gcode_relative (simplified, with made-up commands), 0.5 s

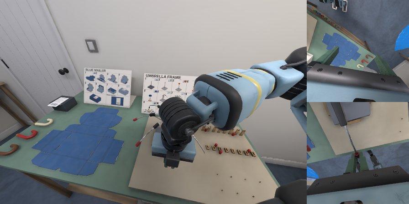R 328 -104 989, -2 0 -100, -38 -93 1, 11. L 370 467 1292, 0 0 -100, 0 100 0, 110. Base. Head -12 36. Camera 186 -18 1355, 79 -17 -58, -21 -98 0

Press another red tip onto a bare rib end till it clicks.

T1 G91 G1 X-2.7 Y1.3 Z-2.6 A0.0 B0.0 C0.0 S5.7
